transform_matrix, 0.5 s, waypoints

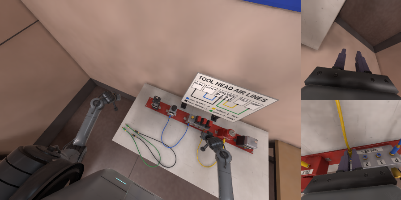R 475 -345 62, 41 0 -91, 0 100 0, 12. L 425 435 164, 34 22 -91, -52 86 1, 32. Base. Camera 214 25 948, 37 17 -91, 42 -91 0
right matrix: -0.914 -0.001 0.406 0.475 -0.001 1.000 0.002 -0.345 -0.406 0.001 -0.914 0.062; gripper: 0.012
left matrix: -0.785 -0.515 0.344 0.425 -0.468 0.857 0.216 0.435 -0.406 0.008 -0.914 0.164; gripper: 0.032
base: 0.000 0.000 0.000

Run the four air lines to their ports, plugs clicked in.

right matrix: -0.901 0.002 0.435 0.502 0.000 1.000 -0.004 -0.346 -0.435 -0.003 -0.901 0.067; gripper: 0.000
left matrix: -0.785 -0.515 0.344 0.425 -0.468 0.857 0.215 0.435 -0.406 0.008 -0.914 0.164
base: 0.000 0.000 -0.001
